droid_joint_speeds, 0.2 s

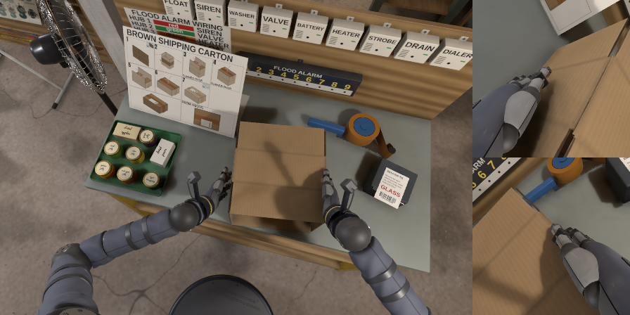R joints 42 43 -52 114 45 -65 122, 545 -80 175, 15 83 -53, 70 -47 -54, 30, tips 56 104 74, 26 144 96, 4 153 102, -18 144 98, -40 124 85. L joints 15 38 -42 121 17 -56 149, 506 76 117, 47 -84 -27, -51 -50 70, 27, tips 54 -105 74, 26 -141 101, 4 -154 101, -17 -142 102, -40 -123 85. Torso joints 799. Base. Camera 263 6 992, 35 13 -93, 34 -94 -1

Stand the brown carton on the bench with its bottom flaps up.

[-0.63, 0.29, 0.02, -0.23, -0.21, 1.78, -0.35, 0.69, 0.000, 0.000, 0.000, 0.000, 0.000, 0.000, 0.000, 0.000, 0.000, 0.000, 0.000, 0.000, 0.000, 0.000, 0.000, -0.33, -0.17, 0.02, 0.05, -1.21, 0.31, 0.01, 0.70, 0.006, 0.006, 0.000, 0.000, 0.000, 0.000, 0.000, 0.000, 0.000, 0.000, 0.000, 0.000, 0.000, 0.000, 0.000, -0.005, 0.000, 0.000, 0.00]
